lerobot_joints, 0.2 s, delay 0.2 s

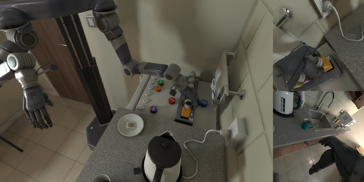R joints 52 63 -78 127 40 -97 59, 425 -158 302, 0 0 -100, 100 0 0, 96, tips 15 -12 123, 21 106 124, 4 106 125, -13 107 122, -28 104 102. L joints 40 28 -10 78 -8 -70 20, 505 513 133, 0 0 -100, -65 -76 0, 39, tips 15 -20 124, 24 -73 126, 7 -73 125, -10 -43 56, -22 -42 51. Torso joints 749. Base. Camera 910 113 791, -68 18 -71, 32 94 -7
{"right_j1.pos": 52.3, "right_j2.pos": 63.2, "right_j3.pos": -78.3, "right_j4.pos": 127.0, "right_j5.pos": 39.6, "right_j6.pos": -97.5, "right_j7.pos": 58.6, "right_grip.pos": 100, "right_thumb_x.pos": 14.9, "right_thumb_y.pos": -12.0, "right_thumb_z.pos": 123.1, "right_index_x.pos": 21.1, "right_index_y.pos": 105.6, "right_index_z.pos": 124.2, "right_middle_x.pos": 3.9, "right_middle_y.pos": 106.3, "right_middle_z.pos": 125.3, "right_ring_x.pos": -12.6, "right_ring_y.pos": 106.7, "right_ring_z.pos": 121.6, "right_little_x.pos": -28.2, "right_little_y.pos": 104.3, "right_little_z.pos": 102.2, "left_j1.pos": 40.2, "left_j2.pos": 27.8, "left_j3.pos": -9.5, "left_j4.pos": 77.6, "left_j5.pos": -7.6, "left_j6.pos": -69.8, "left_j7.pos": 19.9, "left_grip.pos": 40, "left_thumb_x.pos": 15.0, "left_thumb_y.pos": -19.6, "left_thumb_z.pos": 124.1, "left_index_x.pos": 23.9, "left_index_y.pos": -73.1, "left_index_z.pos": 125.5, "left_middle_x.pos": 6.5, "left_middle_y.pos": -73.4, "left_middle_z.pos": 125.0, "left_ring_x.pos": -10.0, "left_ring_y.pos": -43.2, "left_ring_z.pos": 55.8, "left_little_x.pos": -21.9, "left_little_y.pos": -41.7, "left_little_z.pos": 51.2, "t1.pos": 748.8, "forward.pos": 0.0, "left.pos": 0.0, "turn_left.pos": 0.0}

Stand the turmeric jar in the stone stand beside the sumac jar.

{"right_j1.pos": 52.4, "right_j2.pos": 63.2, "right_j3.pos": -78.3, "right_j4.pos": 127.0, "right_j5.pos": 39.6, "right_j6.pos": -97.4, "right_j7.pos": 58.6, "right_grip.pos": 100, "right_thumb_x.pos": 14.9, "right_thumb_y.pos": -12.0, "right_thumb_z.pos": 123.1, "right_index_x.pos": 21.1, "right_index_y.pos": 105.6, "right_index_z.pos": 124.3, "right_middle_x.pos": 3.9, "right_middle_y.pos": 106.3, "right_middle_z.pos": 125.3, "right_ring_x.pos": -12.6, "right_ring_y.pos": 106.7, "right_ring_z.pos": 121.6, "right_little_x.pos": -28.2, "right_little_y.pos": 104.3, "right_little_z.pos": 102.2, "left_j1.pos": 40.2, "left_j2.pos": 27.3, "left_j3.pos": -9.5, "left_j4.pos": 76.5, "left_j5.pos": -7.7, "left_j6.pos": -68.2, "left_j7.pos": 20.1, "left_grip.pos": 25, "left_thumb_x.pos": 16.6, "left_thumb_y.pos": -39.8, "left_thumb_z.pos": 119.5, "left_index_x.pos": 22.7, "left_index_y.pos": -61.6, "left_index_z.pos": 123.2, "left_middle_x.pos": 6.1, "left_middle_y.pos": -62.8, "left_middle_z.pos": 121.7, "left_ring_x.pos": -10.1, "left_ring_y.pos": -43.5, "left_ring_z.pos": 55.6, "left_little_x.pos": -21.4, "left_little_y.pos": -41.3, "left_little_z.pos": 51.5, "t1.pos": 748.8, "forward.pos": 0.0, "left.pos": 0.0, "turn_left.pos": 0.0}
